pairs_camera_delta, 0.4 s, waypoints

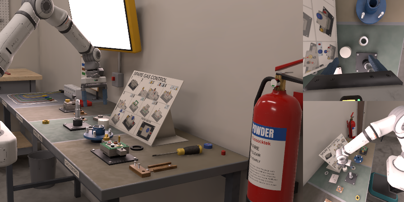R -264 10 1774, 7 100 6, -80 9 -59, 94. Camera 465, 3 -98 -18

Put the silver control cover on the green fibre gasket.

position x=+12 y=+8 z=+148 rotation rx=+6.9 ry=-2.2 rz=+4.8
